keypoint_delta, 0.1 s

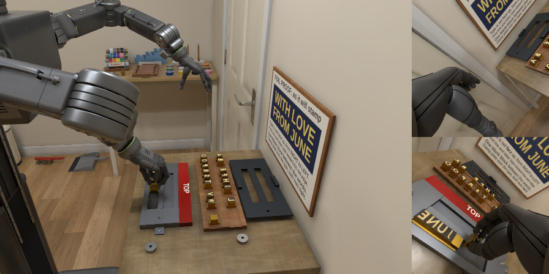R -143 494 664, 1 100 0, 100 -1 7, 15, tips 13 26 104, 20 53 105, 5 52 106, -8 35 48, -18 34 43. L -42 342 1031, 0 100 0, -99 0 16, 81, tips 13 10 103, 18 -89 104, 3 -90 105, -11 -90 102, -24 -88 86. Base. Camera 555, 0 47 88, 100 0 0

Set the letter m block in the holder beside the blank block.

R495504500513499500483499499t502520493i499490497m500489496r499501499l500501499 L500500500 B500500500
